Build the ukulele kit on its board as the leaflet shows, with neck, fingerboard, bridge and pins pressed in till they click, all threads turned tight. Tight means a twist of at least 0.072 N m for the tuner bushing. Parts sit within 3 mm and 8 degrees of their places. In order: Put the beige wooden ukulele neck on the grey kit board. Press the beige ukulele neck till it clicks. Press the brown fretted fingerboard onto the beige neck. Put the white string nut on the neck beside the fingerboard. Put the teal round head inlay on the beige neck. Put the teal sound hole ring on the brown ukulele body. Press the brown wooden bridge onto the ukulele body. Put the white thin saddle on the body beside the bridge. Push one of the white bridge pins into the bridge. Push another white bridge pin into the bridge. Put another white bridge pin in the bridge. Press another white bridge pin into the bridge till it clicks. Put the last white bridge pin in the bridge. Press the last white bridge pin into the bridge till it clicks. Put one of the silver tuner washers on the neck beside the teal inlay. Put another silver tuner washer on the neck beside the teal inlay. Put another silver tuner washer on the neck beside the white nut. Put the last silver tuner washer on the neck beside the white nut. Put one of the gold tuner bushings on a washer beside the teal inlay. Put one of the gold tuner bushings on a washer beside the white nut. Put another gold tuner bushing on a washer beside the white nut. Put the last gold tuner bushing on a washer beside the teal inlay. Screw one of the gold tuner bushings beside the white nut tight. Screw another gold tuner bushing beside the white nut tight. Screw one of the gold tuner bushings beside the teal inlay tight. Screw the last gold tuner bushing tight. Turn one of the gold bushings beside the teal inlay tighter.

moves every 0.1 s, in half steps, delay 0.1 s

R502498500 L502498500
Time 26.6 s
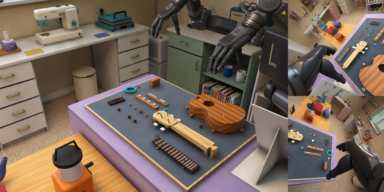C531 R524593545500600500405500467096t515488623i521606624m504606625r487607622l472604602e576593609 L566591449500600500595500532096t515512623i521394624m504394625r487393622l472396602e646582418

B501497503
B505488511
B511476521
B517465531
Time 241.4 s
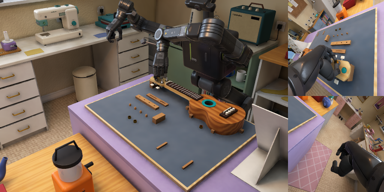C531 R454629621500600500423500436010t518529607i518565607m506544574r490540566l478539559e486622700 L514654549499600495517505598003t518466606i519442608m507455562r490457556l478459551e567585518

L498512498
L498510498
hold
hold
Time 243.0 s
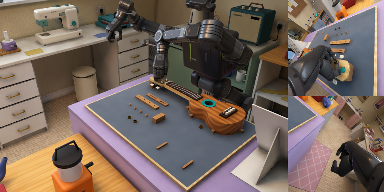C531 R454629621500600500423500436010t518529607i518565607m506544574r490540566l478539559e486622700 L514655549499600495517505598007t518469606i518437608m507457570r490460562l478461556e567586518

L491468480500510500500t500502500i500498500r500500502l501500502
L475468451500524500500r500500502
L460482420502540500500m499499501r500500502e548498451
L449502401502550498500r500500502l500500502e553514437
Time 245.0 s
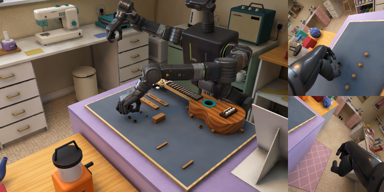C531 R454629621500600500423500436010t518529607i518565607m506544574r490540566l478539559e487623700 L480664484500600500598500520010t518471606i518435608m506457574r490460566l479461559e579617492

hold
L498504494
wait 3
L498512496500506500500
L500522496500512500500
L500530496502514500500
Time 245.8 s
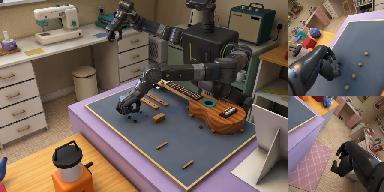C531 R454629621500600500423500436010t518529607i518565607m506544574r490540566l478539559e487623700 L480665484500600500599500517010t518471606i518435608m506457574r490460566l479461559e580619492

L498528496502510500500e514504491
L496524496500506500500e512498493
L496520496e512496493
L498512496500502500500e514492493
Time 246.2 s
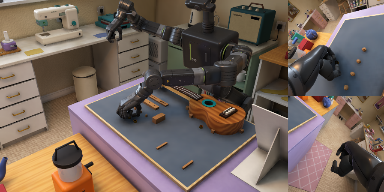C531 R454629621500600500423500436010t518529607i518565607m506544574r490540566l478539559e486623700 L480669484500600500599500512010t518471606i518435608m506457574r490460566l479461559e580621491

hold
hold
hold
Lt500495500i501506500
hold
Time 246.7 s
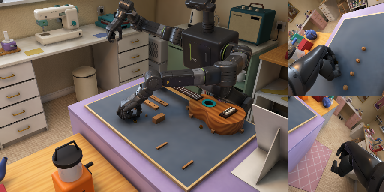C531 R454629621500600500423500436010t518529607i518565607m506544574r490540566l478539559e486623700 L480670484500600500599500511008t518470606i518436608m506457574r490460566l479461559e580621491

Li500506500
Li500506500
Lt500501499i500502498
Lt500499498i501504497m500500498r500499498l500499499
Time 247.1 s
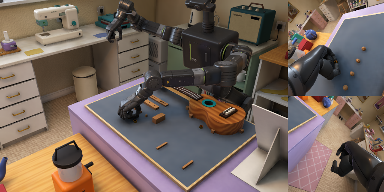C531 R454629621500600500423500436010t518529607i518565607m506544574r490540566l478539559e487623700 L480670484500600500599500511003t518467607i518442609m507457574r490460566l479461559e580621491

Lt500495497i501505496m500500497r500500497l501500497
Li501504498m500500497l501499497
Lt500494498i501506498m500500497r500500497
Lm500500497r500500497l500500498
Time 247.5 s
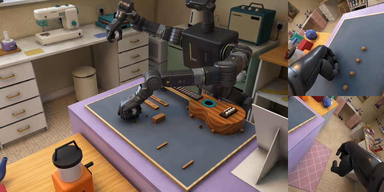C531 R454629621500600500423500436010t518529607i518565607m506544574r490540566l478539559e486623700 L480670484500600500599500511002t518466606i519442608m507457571r490460563l479460556e580621491

L498496496i501507497m500500497l500500498
L498486496m500500497r500500497l500500498
L504476504
L513472517t501494497m500500497r500499497l500499498
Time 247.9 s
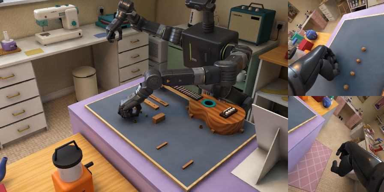C531 R454629621500600500423500436010t518529607i518565607m506544574r490540566l478539559e486623700 L480668484500600500599500511002t517466606i518442608m507457568r490460560l479460554e580621491

L526472535
L539472550500498502500m500500497l500499498
L551474565m500499498r499499499e565456479
L560474577500498502500e565452483
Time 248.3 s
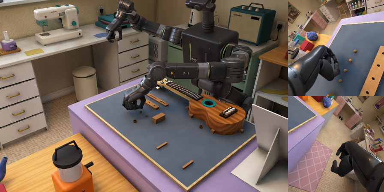C531 R454629621500600500423500436010t518529607i518565607m506544574r490540566l478539559e487623700 L486662493499600500599501512002t518466606i518442608m507456564r490459557l478459552e585616489

L565474585500498500500e561448489
L569474591502496500500m500499499r500499499l500499499e556452493
L571472592e552458493
L573472594502498502500e548458499
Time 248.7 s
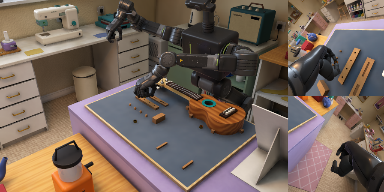C531 R454628621500600500423500436010t518529607i518565607m506544574r490540566l478539559e487623700 L501656512498600499599502514003t518466606i518442608m507455563r490458556l478458551e598606486

L573474594500498502500e540458504
L571472596e530456508
L569474591500498500500e523458511
L565474585e517454515
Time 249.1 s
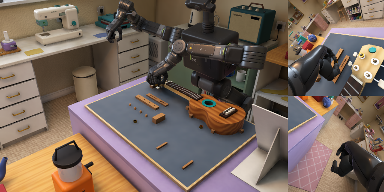C531 R454629621500600500423500436010t518529607i518565607m506544574r490540566l478539559e486623700 L513651529496600499599504516003t518466606i518442608m507455563r490458556l478458551e603601487

L558480575502498500500
L547488564
L534496544
L521510525
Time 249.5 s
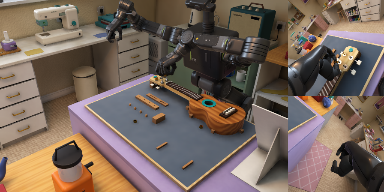C531 R454629621500600500423500436010t518529607i518565607m506544574r490540566l478539559e486623700 L525647545495600499598505517003t518466606i518442608m507455563r490458556l478458551e604594490

L509512510500500500500
L502510502
hold
hold
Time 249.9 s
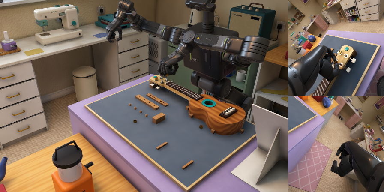C531 R454629621500600500423500436010t518529607i518565607m506544574r490540566l478539559e486623700 L526649546495600499598505517003t518466606i518442608m507455563r490458556l478458551e604595490

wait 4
L498504498
L498508498502500498500
L498510498
L500510498
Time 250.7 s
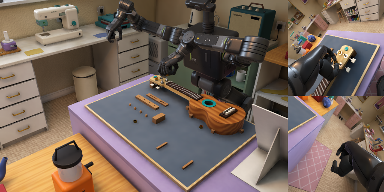C531 R454629621500600500423500436010t518529607i518565607m506544574r490540566l478539559e486623700 L526649546496600500598504517003t518466606i518442608m507455563r490458556l478458551e603595490

L500510498
L500510498
L498510496
L498510496
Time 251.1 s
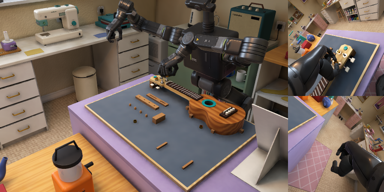C531 R454629621500600500423500436010t518529607i518565607m506544574r490540566l478539559e486623700 L526651547496600500598504517003t518466606i518442608m507455563r490458556l478458551e603595490

L498512496
L500514498
L500514498
L500512496
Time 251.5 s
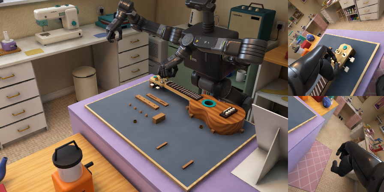C531 R454629621500600500423500436010t518529607i518565607m506544574r490540566l478539559e486623700 L526653547496600500598504517003t518466606i518442608m507455563r490458556l478458551e602597489

L500512496
L500512496
L498510498
hold
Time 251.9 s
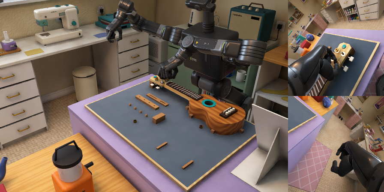C531 R454629621500600500423500436010t518529607i518565607m506544574r490540566l478539559e486623700 L526655546496600500598504517003t518466606i518442608m507455563r490458556l478458551e602598489

hold
Lt500496498i501505497r500499500
Lt500499499i500502499r500499500
Lt500501500i500499500r500501500
Lt500502500r500501500
Lt500503500i500498500
Li500497500
Lt500502500
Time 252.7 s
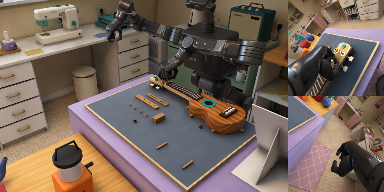C531 R454629621500600500423500436010t518529607i518565607m506544574r490540566l478539559e486623700 L526655547496600500598504517007t517469606i518440608m507455563r490458556l478458551e601598489

Lt500501500i499497500m500501503r500501502l500501501
Lt500499500m500501506r500501506l501502505
Li500499499l500501504
L500498496t500501500i500498499m500500506l501502504
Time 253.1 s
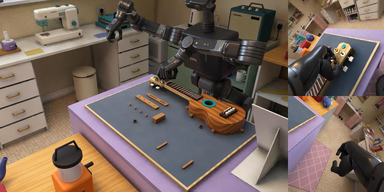C531 R454629621500600500423500436010t518529607i518565607m506544574r490540566l478539559e486623700 L526655547496600500598504517008t517470606i518437609m507456567r490459560l478460554e601598489

L500482496m500500505r500500502l500501504e509476510
L495468490500496500500m500501505r500500502l501501504e513468511
L478466463500484500500r500500502e511474509
L460476428502470498500r500500502e506486506
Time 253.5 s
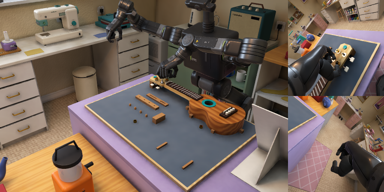C531 R454628621500600500423500436010t518529607i518565607m506544574r490540566l478539559e486623700 L525651546496600499598504519010t517471606i518435608m507457573r490459563l479461558e603595490

L443496399502458498500r500500502l500500501e496494504
L438512389500452498500
L434524385500450498500r500501501
L434526383500448500500
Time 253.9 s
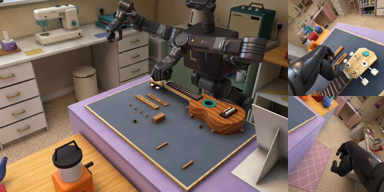C531 R454629621500600500423500436010t518529607i518565607m506544574r490540566l478539559e486623700 L516649530498600500591502541010t518471606i518435608m507457574r490459565l479461559e601595490

L434526383500448500500e462506510
L434526383500448500500e457504514
L434526385500450500500e453506516
L434526383500450500500e443514519
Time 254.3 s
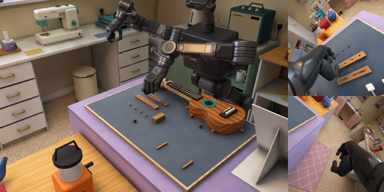C531 R454629621500600500423500436010t518529607i518565607m506544574r490540566l478539559e486623700 L503654505499600500569501573010t518471606i518435608m507457574r490460566l479461560e590599492

L436526387500452498500e443518519
L440526395500456500500e439518525
L449528413500462500500e449518525
L458528430498470500500
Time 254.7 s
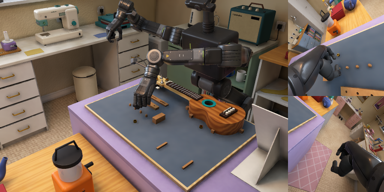C531 R454629621500600500423500436010t518529607i518565607m506544574r490540566l478539559e486623700 L492658486500600501546500589010t518471606i518435608m507457574r490460566l479461560e581603495

L474526455498480500500
L485528475
L493520488
L496512494500498500500
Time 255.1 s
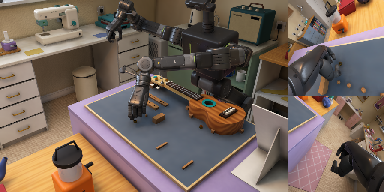C531 R454629621500600500423500436010t518529607i518565607m506544574r490540566l478539559e487623700 L487663477500600500532500595010t518471606i518435608m507457574r490460566l479461560e573608499

hold
hold
hold
L498514496500502500500
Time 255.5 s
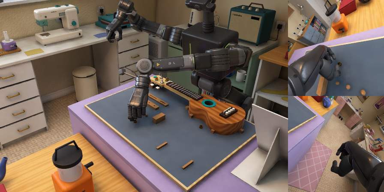C531 R454629621500600500423500436010t518529607i518565607m506544574r490540566l478539559e487623700 L487664477500600500531500595010t518471606i518435608m507457574r490460566l479461560e572609499

L498524498500504500500
L500530498500504500500
L498528496
L498524496500502500500
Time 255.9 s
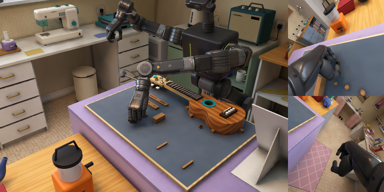C531 R454629621500600500423500436010t518529607i518565607m506544574r490540566l478539559e487623700 L487667477500600500533500594010t518471606i518435608m507457574r490460566l479461560e572611498

L498520498
L498512498
Lt500497500i500503500
Lt500495500i500505500
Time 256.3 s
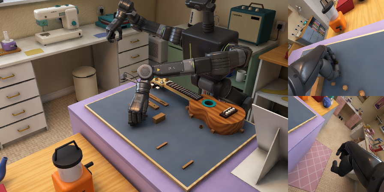C531 R454629621500600500423500436010t518529607i518565607m506544574r490540566l478539559e487623700 L487670477500600500534500594010t518471606i518435608m507457574r490460566l479461560e572612498

hold
Li501505500
Li501505500
Lt500503500i500501500
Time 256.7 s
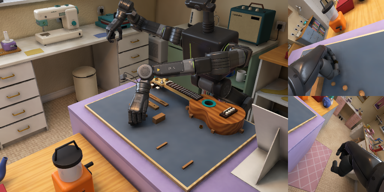C531 R454629621500600500423500436010t518529607i518565607m506544574r490540566l478539559e487623700 L487670477500600500534500594003t517467607i518441608m507457574r490460566l479461560e572612498

Lt500500498i500502498m500500499r500500499l500500499
L498504496t501496497i501503497m500500497r500500497l501500497
Lt501494497i501504497
Lm500500497r500500497l501499497
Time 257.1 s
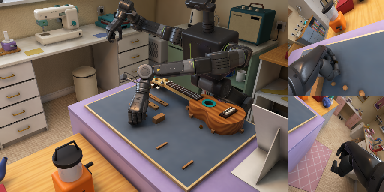C531 R454629621500600500423500436010t518529607i518565607m506544574r490540566l478539559e487623700 L487670477500600500534500594002t518466605i519441607m507457571r490460563l479461557e572612498

L498502496t500495499i500506498m500500497r500500497l501500497
L498492498i501506498m500500497l500500498
L500480502m500500497r500500497l500500498
L509470516500498502500i501506497m500500497r500500497l500500498
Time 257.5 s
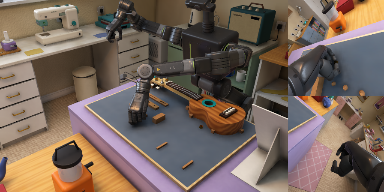C531 R454629621500600500423500436010t518529607i518565607m506544574r490540566l478539559e487623700 L487669477500600500534500594002t518466606i518442608m507457568r490460561l479461555e572612498

L518468535
L529468557500496500500m500500497r500499498l500499498e530448496
L538470572500494500500
L547472590498492498500
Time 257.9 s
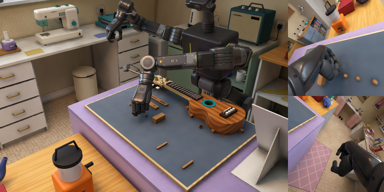C531 R454629621500600500423500436010t518529607i518565607m506544574r490540566l478539559e487623700 L492661487499600499531501595002t518466606i518442608m507457564r491460557l479460552e577604497

L553472599498492498500m500499499r499499499l500499499
L558470609500492500500e523446511
L560468611500490500500e515444519
L560468613500490498500m500499499r500498499e505444528
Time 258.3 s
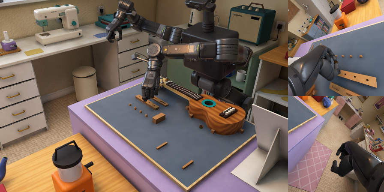C531 R454628621500600500423500436010t518529607i518565607m506544574r490540566l478539559e487622700 L503655508498600497526503597003t518466606i518442608m507456563r490459557l478459551e580596499

L558470611500490498500e498450532
L556470607500492498500e494452536
L553474601500492498500e493442548
L547480588500494498500e495436556
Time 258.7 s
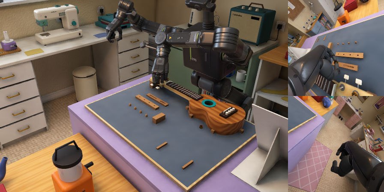C531 R454629621500600500423500436010t518529607i518565607m506544574r490540566l478539559e486623700 L514649530498600496520504598003t518466606i518442608m507455563r490457556l478459551e578588506

L538486572500494498500e495446550
L524502547500496498500e492470534
L513512525
L504514508
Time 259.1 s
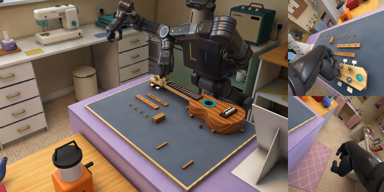C531 R454629622500600500423500436010t518529607i518565607m506544574r490540566l478539559e486622700 L520647540499600495518505598003t518466606i518442608m507455563r490457556l478459551e577582512

hold
hold
hold
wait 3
L498504498
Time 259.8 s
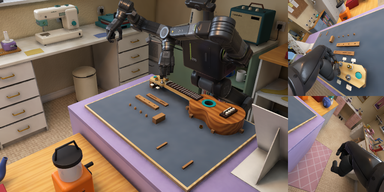C531 R454629621500600500423500436010t518529607i518565607m506544574r490540566l478539559e486622700 L520648541499600495518505598003t518466606i518442608m507455563r490457556l478459551e576582512

L498508498
L498512498502500502500
L498512498
L500512498
L500510496
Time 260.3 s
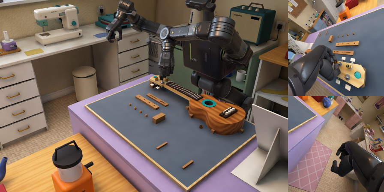C531 R454629621500600500423500436010t518529607i518565607m506544574r490540566l478539559e486622700 L520650541499600496518504598003t518466606i518442608m507455563r490457556l478459551e576582512

L500510496
L498510496
L498512498
L498512498
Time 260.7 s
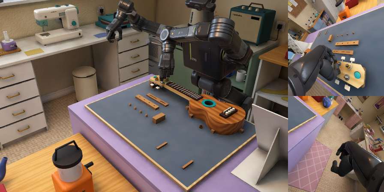C531 R454629621500600500423500436010t518529607i518565607m506544574r490540566l478539559e486622700 L520652541499600496518504598003t518466606i518442608m507455563r490457556l478459551e575583512

L500514498
L500514496
L500514498
L498512498
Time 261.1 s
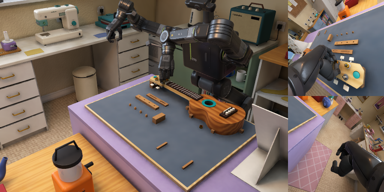C531 R454629621500600500423500436010t518529607i518565607m506544574r490540566l478539559e486622700 L520654541498600496518504598003t518466606i518442608m507455563r490457556l478459551e575584511

L498510498
hold
hold
Lt501496498i501505497
Lt500499499i500502499
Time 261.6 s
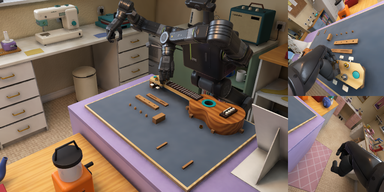C531 R454629621500600500423500436010t518529607i518565607m506544574r490540566l478539559e486622700 L520655541498600496518504598004t518467606i518441608m507455563r490457556l478459551e574585511

Lt500501500i500499500
Lt500502500
Lt500503501i500498500
Lt500502500i500498500
hold
Li500498500m500501503r500501502l500501502
L500498496t500502500i499497500m500501506r500501504l500501503
L500482496r500503505l501503504
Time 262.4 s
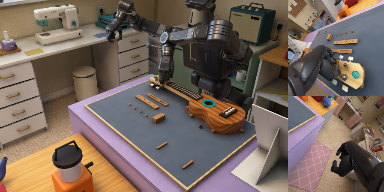C531 R454629621500600500423500436010t518529607i518565607m506544574r490540566l478539559e486622700 L520655541498600496518504598007t518469606i518438608m507456564r490458557l478459552e574585511

L502468492500506500500m500500506r500501506l501501505
L512464469500528500500m499500506
L525472445500554498500r500500504l500500503
L534486422502576498500e633514409
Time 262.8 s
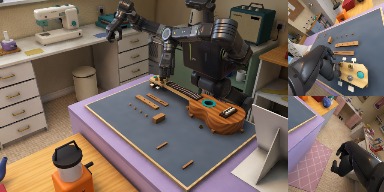C531 R454629622500600500423500436010t518529607i518565607m506544574r490540566l478539559e486622700 L522648537498600496534504594010t518471606i517436608m506456573r490459564l479461558e584584505

L538500414502586498500m500500501r500500502l500500502e653536406
L539510412502588500500e668560411
L540514414502588500500r500500501e667578429
L538514418500586500500m500500501e660584450
